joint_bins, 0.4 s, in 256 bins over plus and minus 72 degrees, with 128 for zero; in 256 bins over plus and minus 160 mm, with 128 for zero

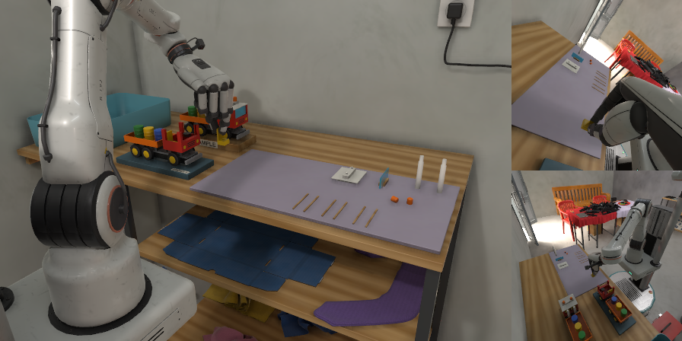R joints -29 17 92 -72 116 89, 547 109 141, 0 -7 -100, -7 -99 7, 0, tips 21 57 176, 23 77 179, 9 64 89, -14 60 80, -31 60 73. Torso joints 375. Base. Camera -258 -545 465, 76 51 -40, 55 -84 -3

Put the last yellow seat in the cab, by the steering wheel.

116 139 102 111 160 110 0 128 128 128 128 128 128 128 128 128 128 128 128 128 128 128 128 128 128 128
